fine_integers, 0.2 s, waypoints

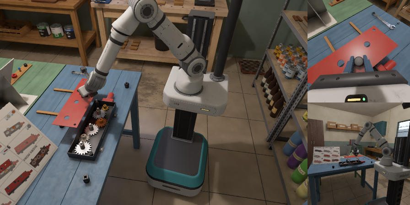R 282 -522 128, -31 -59 -74, -89 45 1, 27. Base. Camera 1042 67 898, -70 -19 -68, -27 96 1
28166,-52221,12768,12953,-21033,4859,2689,0,0,0

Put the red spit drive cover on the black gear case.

30769,-46940,12520,12860,-21160,4753,1406,84,0,-1
